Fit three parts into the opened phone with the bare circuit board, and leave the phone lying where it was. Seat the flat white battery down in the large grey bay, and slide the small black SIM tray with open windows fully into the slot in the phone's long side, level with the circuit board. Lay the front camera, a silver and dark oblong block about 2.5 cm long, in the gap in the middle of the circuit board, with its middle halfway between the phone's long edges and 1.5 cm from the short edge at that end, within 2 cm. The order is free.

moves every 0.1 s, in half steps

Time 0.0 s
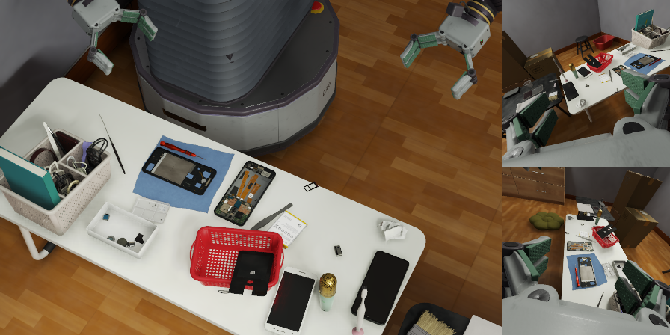C555 R428824550565547440431505428112e381829680 L581818524438544434427499568112e580813653

R500498502 L500496502
L493500497
L481508490
L465522479500498498500
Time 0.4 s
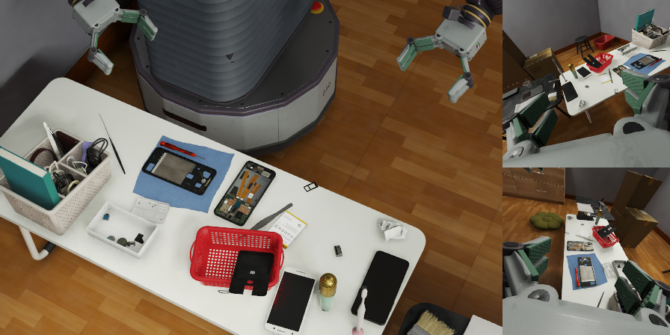C555 R428824550565547440431505428112e381829680 L578820522439544434427499568112e579813653

L449536470503498496496
L438542462
R500496502 L433546457502498498494
L429548456503496496500
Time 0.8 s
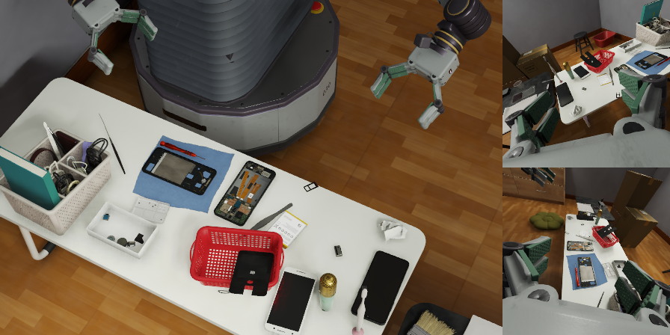C555 R428824550565547440431505428112e381829680 L564831513440546434426499567106e577816649

L429548456503496496500
L429548456503498496500
L431550457503498496496
L431548457503498496500
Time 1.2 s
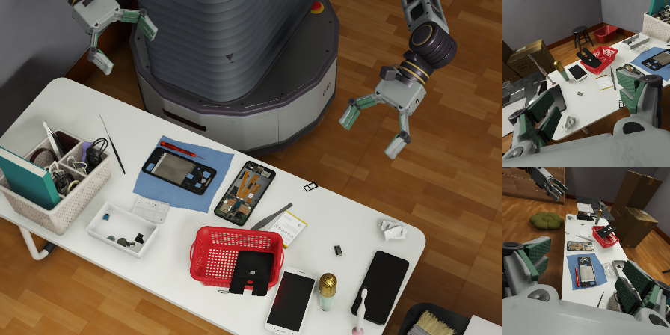C555 R428824550565547440431505428112e381829680 L549842503442549435425499566102e574820641

L429548456503498496500
L429548456503498496500
L431550457503496496495
L431548457503496496500
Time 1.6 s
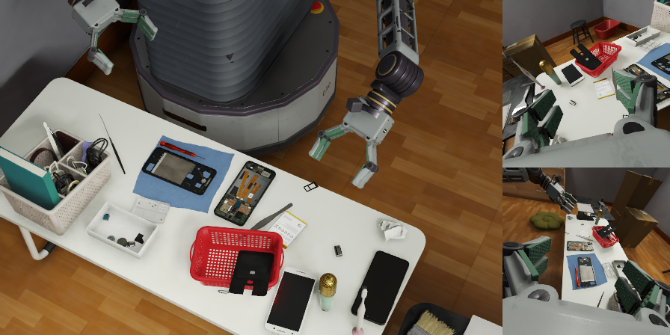C555 R428824550565547440431505428112e381829680 L533854493445552435424500565097e569825632

L429548456
L429548456503498496500
L429550456503496496500
L431548457503496496500e459514448
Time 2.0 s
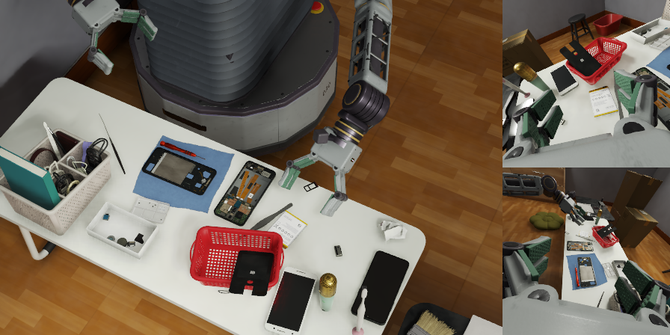C555 R428824550565547440430505428112e381829680 L518866482447554435423500563097e560829621

L434546459
L447534466502498498500
L464524477502498498500
L479512490
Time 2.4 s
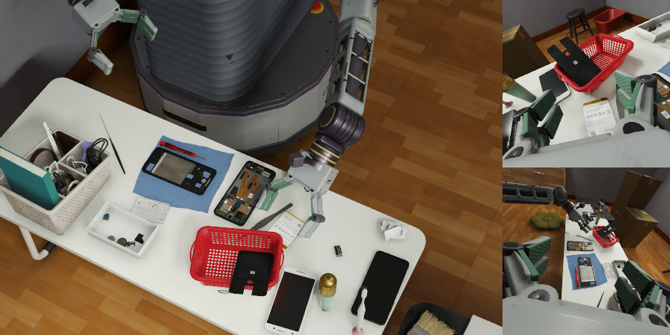C555 R428824550565547440431505428112e381829680 L507873475448556435422500562097e553831612

hold
hold
hold
L500496500
hold
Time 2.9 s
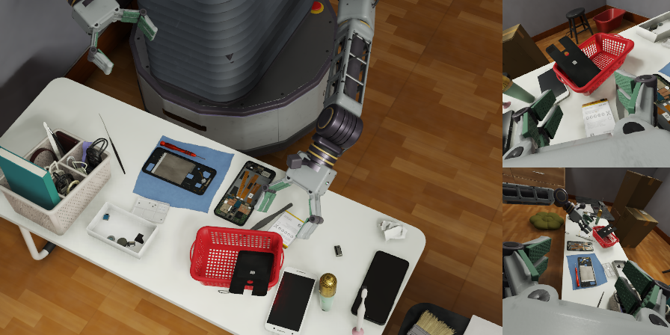C555 R428824550565547440431505428112e381829680 L507873475448556435422500562097e552831612

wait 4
L500494502
L501492504
hold
L500496502
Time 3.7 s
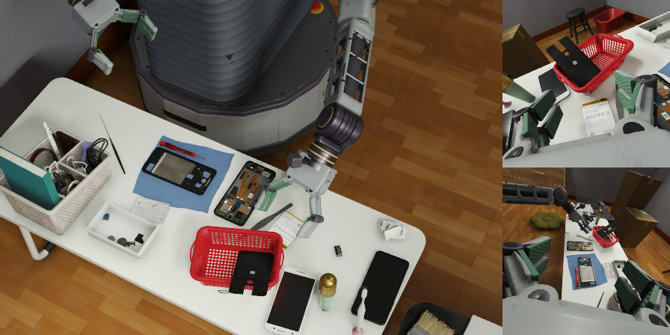C555 R428824550565547440431505428112e381829680 L507873476448556435422500562097e552831612

hold
L498498500500500500475
L496508497
L493520495
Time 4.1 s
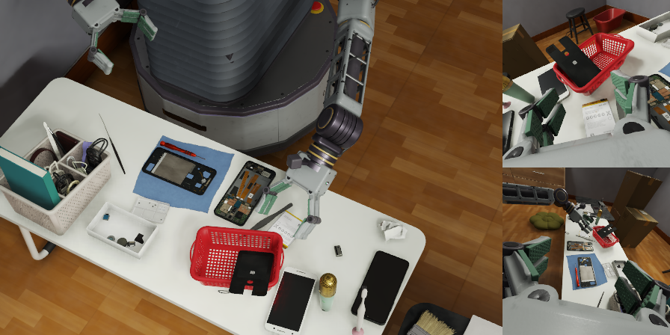C555 R428824550565547440431505428112e381829680 L507874475448556435422500562080e552831611

L491532494498500502500
L491532492
L493526495
L494518497
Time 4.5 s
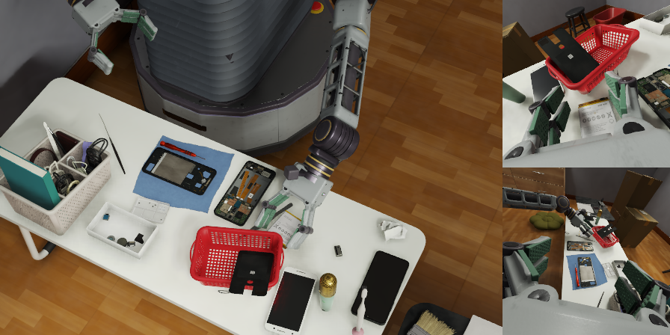C555 R428824550565547440431505428112e381829680 L505881473448555435422500562072e549831609

L496512499
L500506500
hold
L500502502
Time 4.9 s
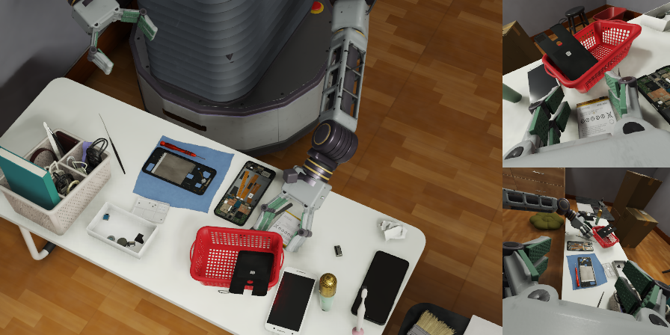C555 R428824550565547440431505428112e381829680 L505883473448554434422500562072e548831608

hold
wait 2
L501498504500500500490
L503496505500500500490
L503496505500500500485
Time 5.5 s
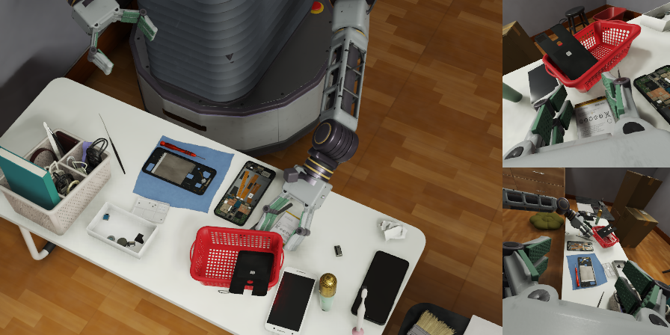C555 R428824550565547440431505428112e381829680 L505883473448554434422500562062e549831609

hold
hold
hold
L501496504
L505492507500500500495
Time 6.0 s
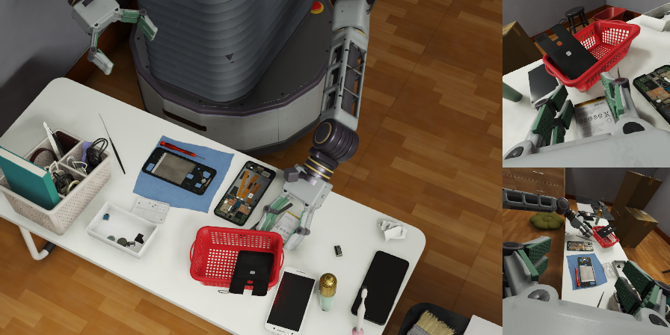C555 R428824550565547440431505428112e381829680 L505883474448554434422500562060e549831609

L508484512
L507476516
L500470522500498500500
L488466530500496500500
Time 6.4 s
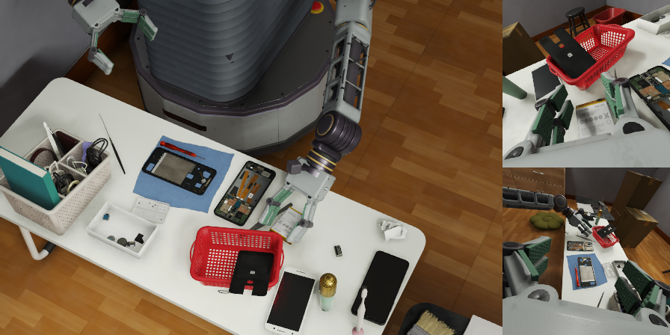C555 R428824550565547441431505428112e381829680 L507879477448555434421500562061e550832613

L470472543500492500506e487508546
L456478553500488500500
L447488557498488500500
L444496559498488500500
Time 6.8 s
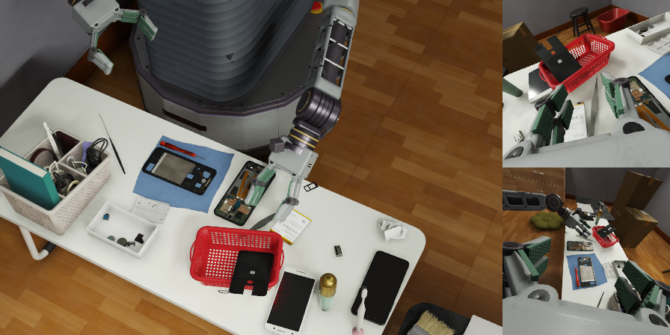C555 R428824550565547440431505428112e381829680 L498875488454555430417500556060e544834626

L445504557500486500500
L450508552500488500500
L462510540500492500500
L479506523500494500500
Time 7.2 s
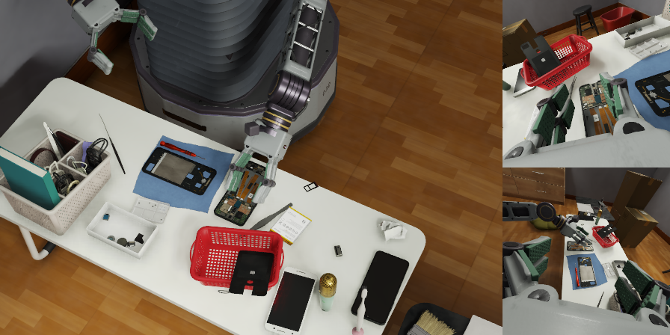C555 R428824550565547440431505428112e381829680 L488877499460555427412500548057e530835639

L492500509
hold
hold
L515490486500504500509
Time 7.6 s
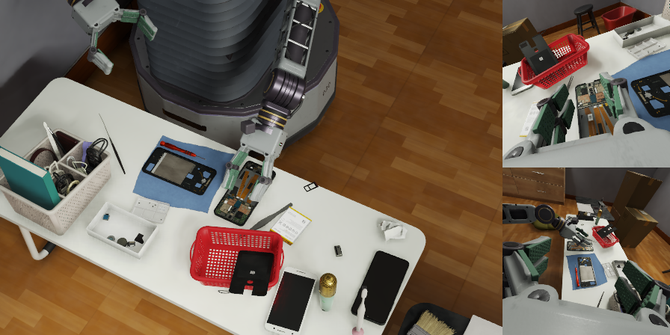C555 R428824550565547440431505428112e381829680 L487877500461555426412500547057e528834640

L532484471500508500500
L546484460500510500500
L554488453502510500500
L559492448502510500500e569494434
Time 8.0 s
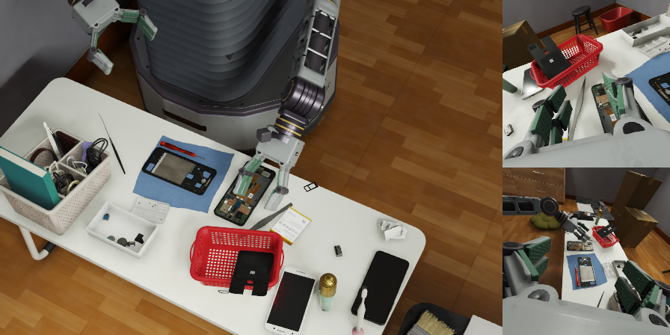C555 R428824550565547440431505428112e381829680 L496875491456555429415500553066e538835631

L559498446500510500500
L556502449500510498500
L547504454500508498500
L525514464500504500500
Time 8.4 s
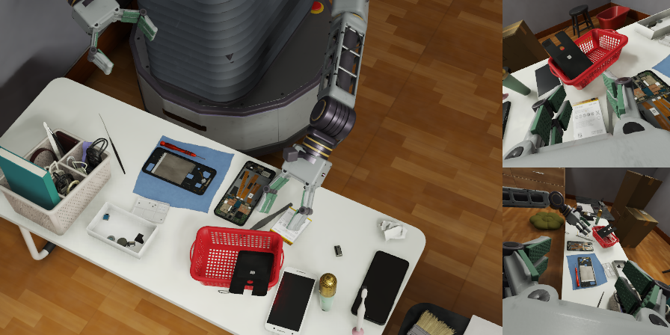C555 R428824550565547440431505428112e381829680 L507876480451556433419500559066e550832617

L502526476500502500500
L492526488
L495518495
L498514500
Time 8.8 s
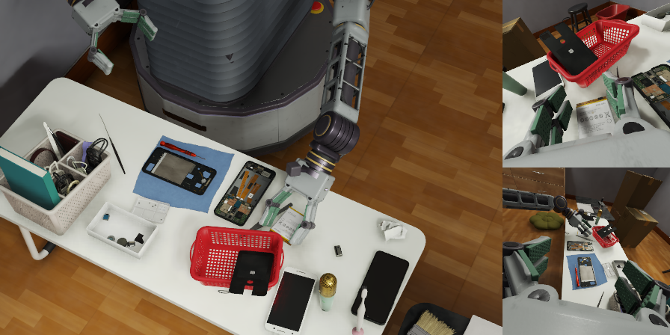C555 R428824550565547440431505428112e381829680 L507882476451556433420500560066e549832612

L498508500
hold
hold
L500500502
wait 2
L499498504500500500495
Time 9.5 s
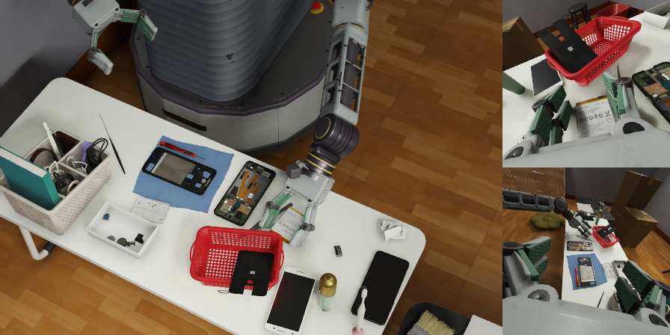C555 R428824550565547440431505428112e381829680 L507883476451556433420500559066e549832612

L499498506500500500490
L499498506500500500495
L499498504
L504498499
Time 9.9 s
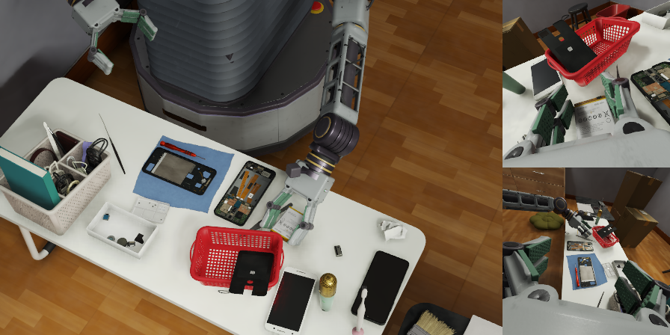C555 R428824550565547440431505428112e381829680 L507883476451555433420500559060e549832613

L509498496500500500496
L514498492
L514498492500500500510
L509498494500500500509
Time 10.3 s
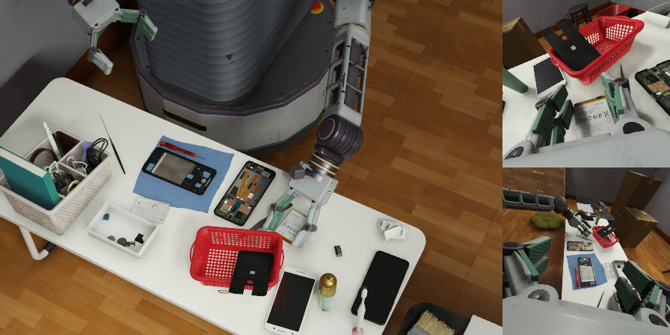C555 R428824550565547440431505428112e381829680 L509883475450555433420500560062e550832611

hold
L500496502500500500497
hold
L506496511
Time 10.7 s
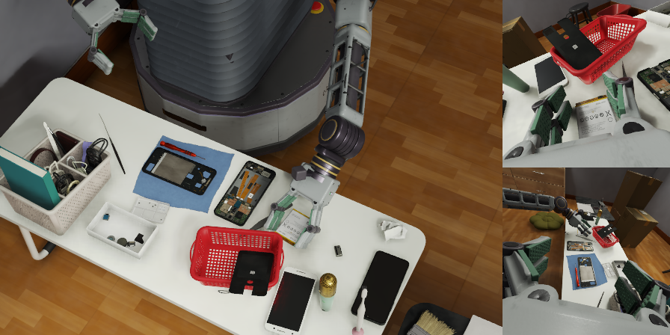C555 R428824550565547440431505428112e381829680 L510883475450555433420500560066e550832611

L513496519
L511498516
L504498509
L501500504502500498503
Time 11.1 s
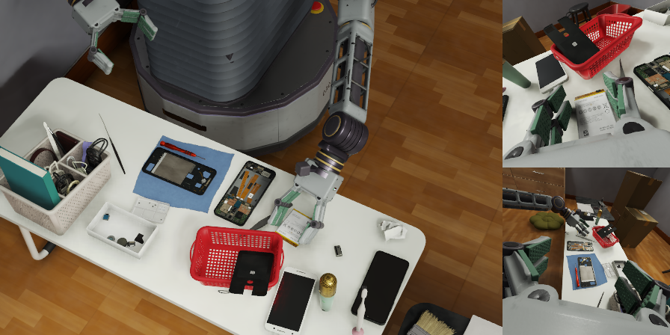C555 R428824550565547440431505428112e381829680 L512883477450555433420500560066e551832614

hold
L500500502500500500500
L498498502500500500497
hold
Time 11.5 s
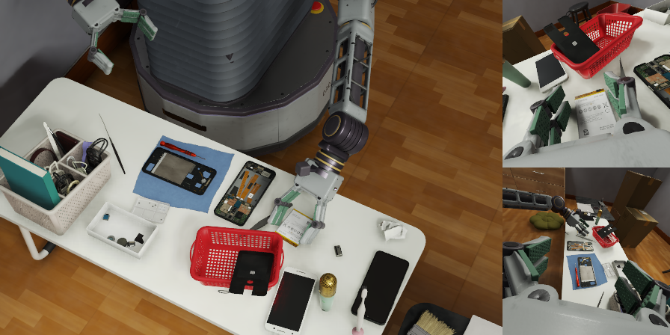C555 R428824550565547440431505428112e381829680 L512883477451556433420500559069e551832614

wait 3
L500500502
hold
hold
L499498504500498500500
L499498506500496500490
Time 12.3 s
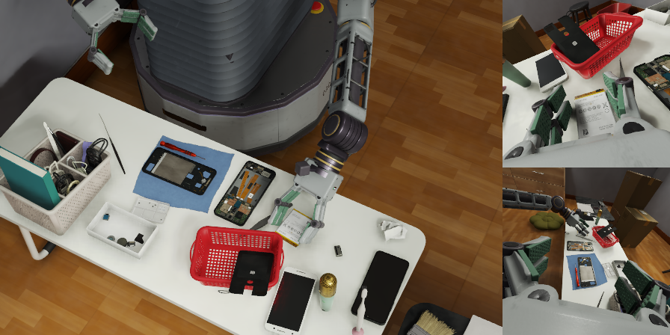C555 R428824550565547440431505428112e381829680 L512883478451556433419500559067e551832614

L499498506500496500489
hold
L500500502500500500500
hold
L500500502500500500495
hold
L500494502
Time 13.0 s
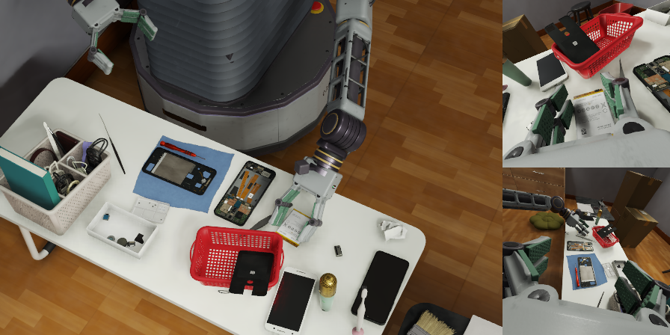C555 R428824550565547440431505428112e381829680 L512883478452556432418500558059e550832615

L499488504e508496500
L497476507
L491468515
L476468528500496500500
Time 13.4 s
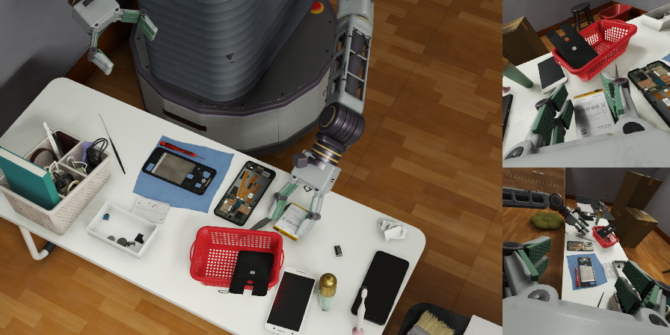C555 R428824550565547440431505428112e381829680 L511878480453556432418500557059e552832617

L462470542500494500500
L452476552500494500500
L447482555500492500500
L445492557500492500500
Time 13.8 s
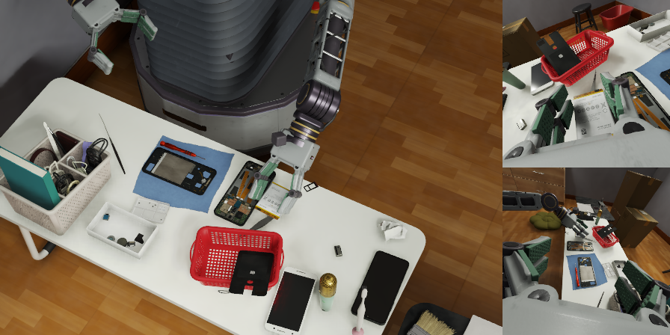C555 R428824550565547440431505428112e381829680 L500875492457556430415500552059e543834629

L444500559498492502500
L447506557498492502500e449500558
L454510552500494500500e456496551
L464508540500496500500e475496534
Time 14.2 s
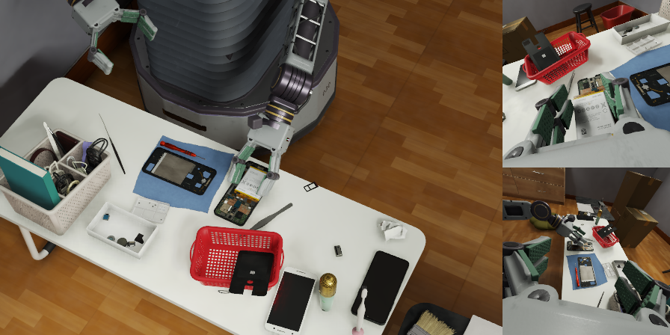C555 R428824550565547440431505428112e381829680 L489877503460556427412500548059e532834642

L477506526500496500500e488496520
L488502512
L497498506
hold
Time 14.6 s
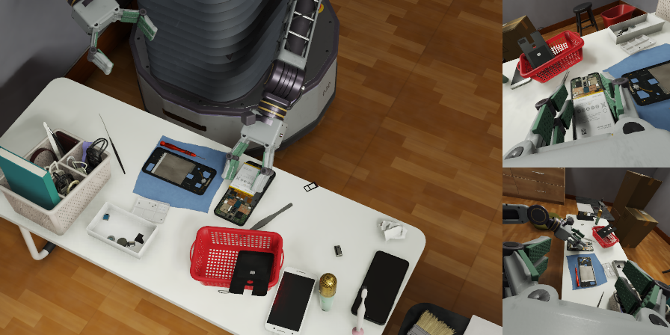C555 R428824550565547440431505428112e381829680 L487878506461556427412500547059e530833645

hold
hold
L501504496493502505500
L503510494486504510500
L505514497
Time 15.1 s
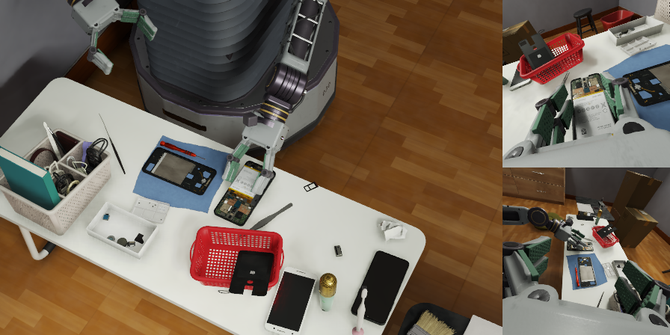C555 R428824550565547440431505428112e381829680 L487879505459551424412500548059e535833645

L504508501496502501500
L503502505498500500500
L504500509
L504498509
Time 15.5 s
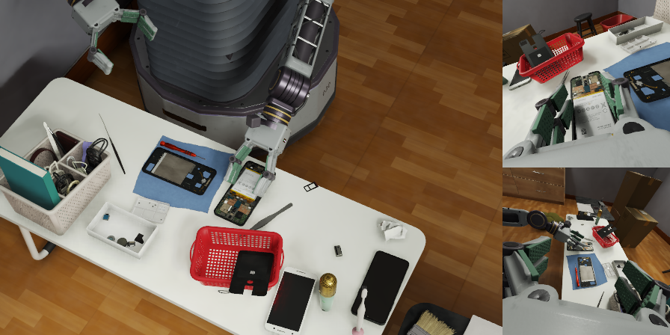C555 R428824550565547440431505428112e381829680 L488881506458549424412500548059e538833645

L501498504
L500498502
hold
hold
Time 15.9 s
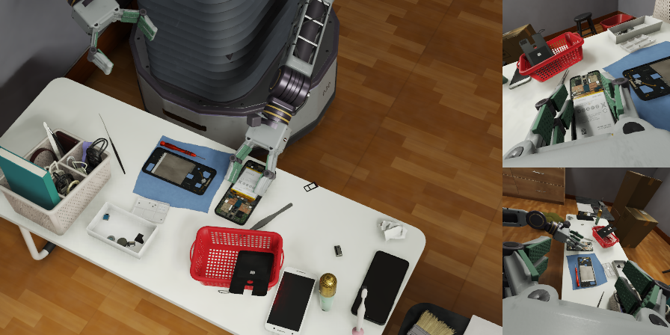C555 R428824550565547440431505428112e381829680 L488881506458549424412500548059e538833645

L500496500500500500530
hold
hold
L502498502
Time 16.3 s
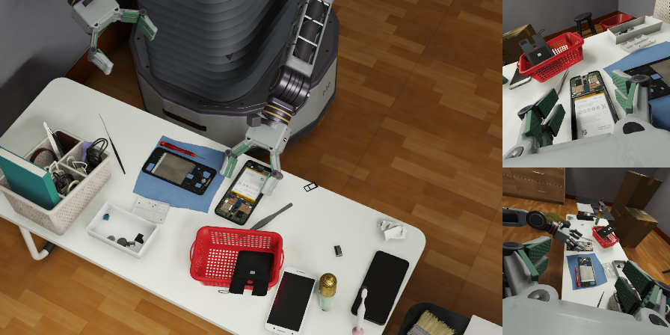C555 R428824550565547440431505428112e381829680 L488881506458549424412500548090e538833645

hold
hold
L498502500
L496510497
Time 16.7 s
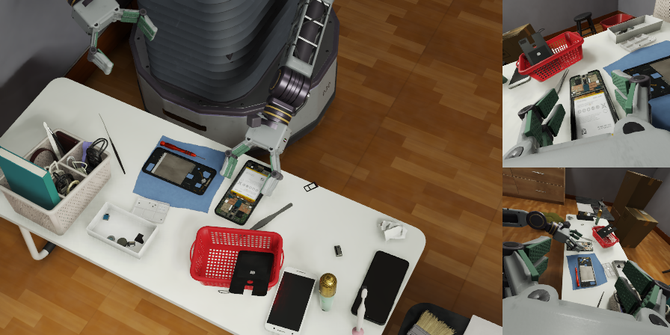C555 R428824550565547440431505428112e381829680 L488882506458549424412500548090e538833645

L499510496500498500500
hold
hold
L500496502
hold
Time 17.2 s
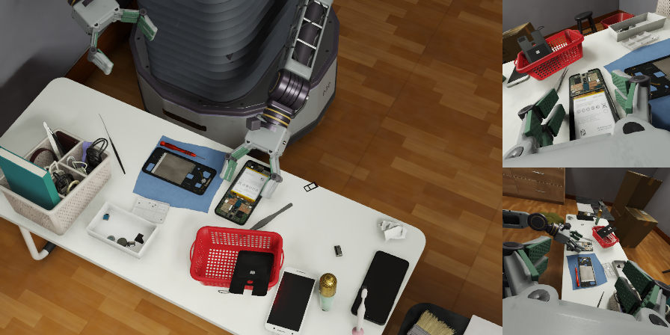C555 R428824550565547440431505428112e381829680 L488883506459549423412500548090e537833644

L500498500500500500482
hold
hold
L500496502
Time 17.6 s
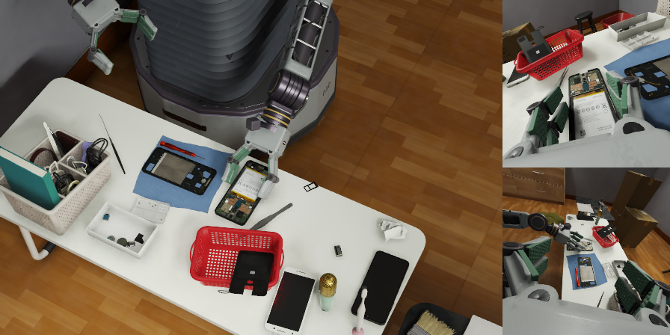C555 R428824550565547440431505428112e381829680 L488883505459549423412500547076e537833644

hold
hold
L506496511500500502495
L518496532
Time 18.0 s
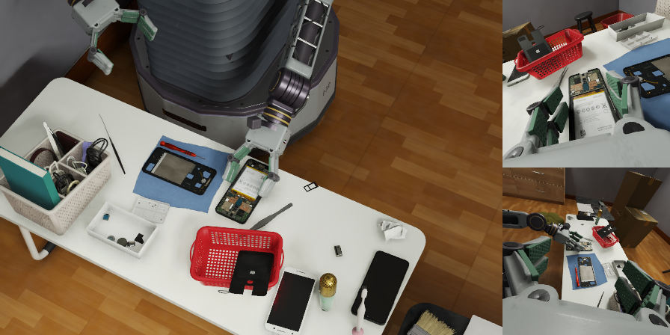C555 R428824550565547440431505428112e381829680 L489883507458549423412500547076e537833645

L526496548
L527498552e535482541
L521498539e529486530
L509498518e514494513
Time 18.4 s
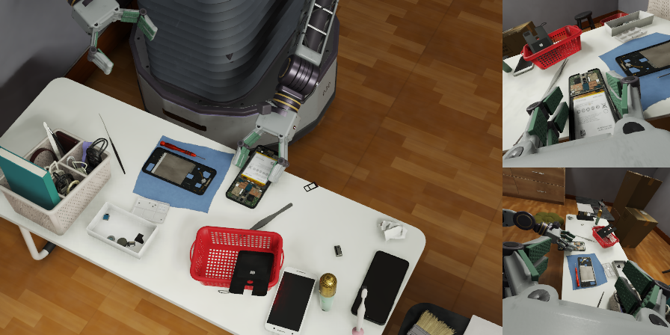C555 R428824550565547440431505428112e381829680 L494883516458549423412500547076e544829654

L501496504e504500501
hold
hold
hold
L500496500500500500512
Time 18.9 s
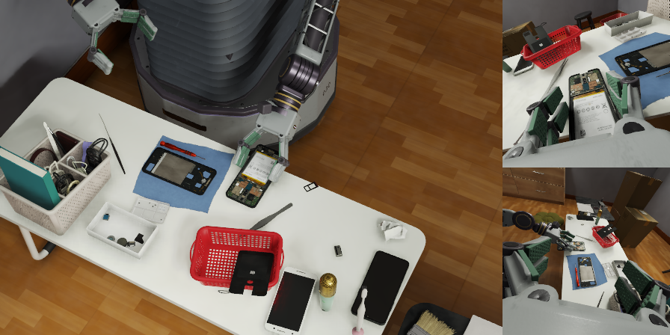C555 R428824550565547440431505428112e381829680 L494883516458549423412499548076e544829654

hold
hold
hold
L500494502
